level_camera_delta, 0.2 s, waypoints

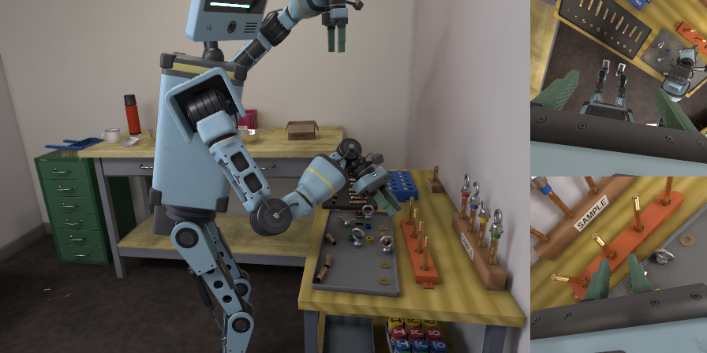R 338 456 1021, 54 68 -49, -72 8 -69, 27. L 238 22 1393, 1 100 0, 10 0 -99, 110. Base. Camera 558, -2 31 95, 100 6 0

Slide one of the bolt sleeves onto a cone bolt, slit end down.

R470501497527508516500 L500500500 B500500500
